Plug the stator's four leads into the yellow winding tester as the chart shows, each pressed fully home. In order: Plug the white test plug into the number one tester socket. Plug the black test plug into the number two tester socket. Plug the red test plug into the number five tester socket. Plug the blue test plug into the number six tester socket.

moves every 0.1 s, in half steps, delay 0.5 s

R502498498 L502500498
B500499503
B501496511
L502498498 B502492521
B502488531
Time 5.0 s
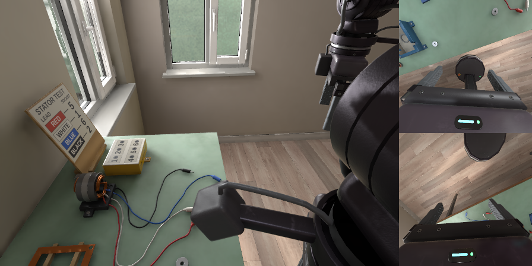C534 R567558353500600500463500407110e643490351 L521565265500600500538500593110e559491197

B503485541
B504482550
B504479558
B505477564
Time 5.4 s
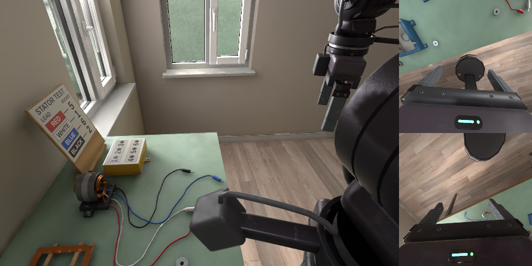C534 R564557352500600500466500406110e640490353 L521565262500600500534500594110e561491196

B506475569
B506473573
B506473576
B507473576
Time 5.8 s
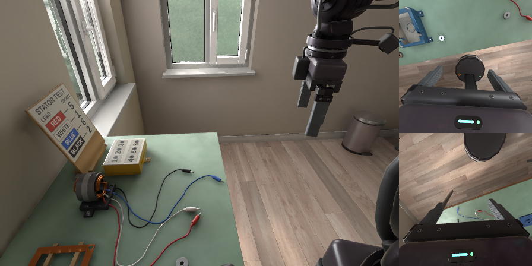C534 R552557349500600500478500402110e630490357 L522565254500600500522500597110e568491194

B507472576
B506473575
B506474571
B506476566
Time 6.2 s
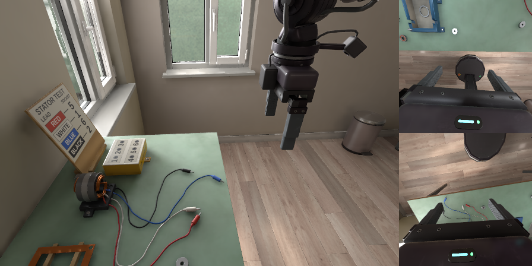C534 R532558337500600500503500400110e602490365 L526565237500600500497500600110e587491191

B505478561
B504481554
B503483546
B503487536
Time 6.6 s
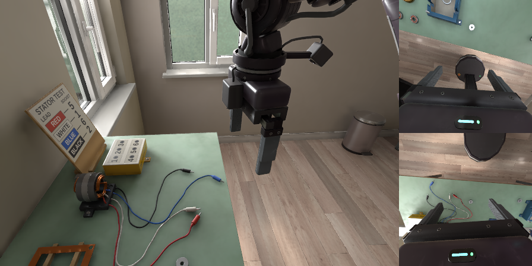C534 R517558324500600500523500403110e583490366 L532565225500600500477500597110e600491191

B502491526
B501494516
B500497507
hold
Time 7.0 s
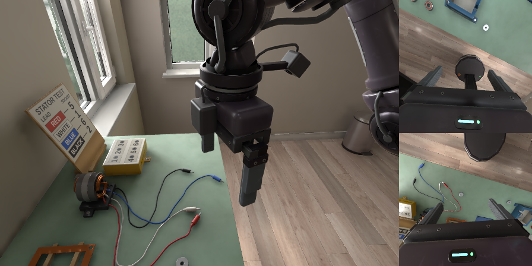C534 R506558308500600500542500409110e560490362 L540565214500600500458500591110e615491196

hold
hold
hold
hold
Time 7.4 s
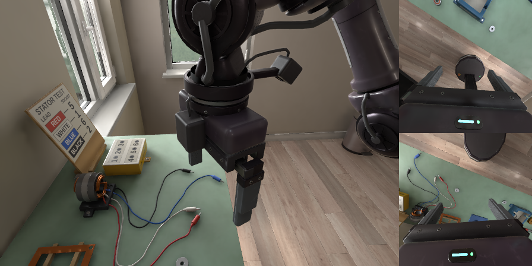C534 R503558303500600500547500412110e555490360 L542565212500600500453500588110e618491197

R500504510500490500460
R499510520500480498460e504498502
R497514526500472498460e508496502
R495518530500468498460e506500506
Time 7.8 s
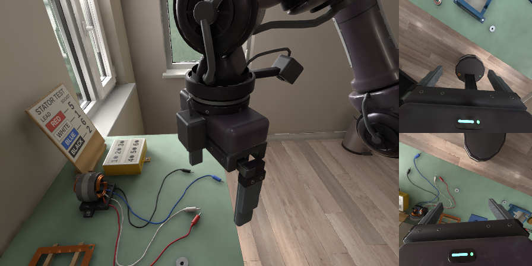C534 R504557303500600500547500412110e554490360 L543565212500600500453500588110e618491197

R493518532500466498460
R493518530500464498460
R493520530500464498460
R493522530498466498460
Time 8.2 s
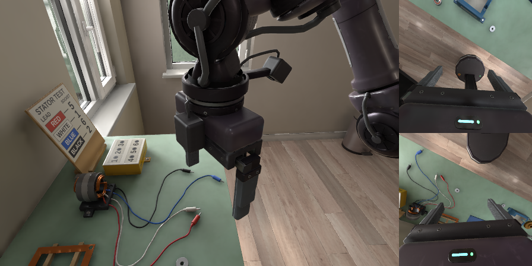C534 R503560307501600500559499419091e556490362 L543565212500600500453500588110e618491197

R495522530498466498464
R495520532500466498500
R495522530500464498500
R495522528498464498500e488510508
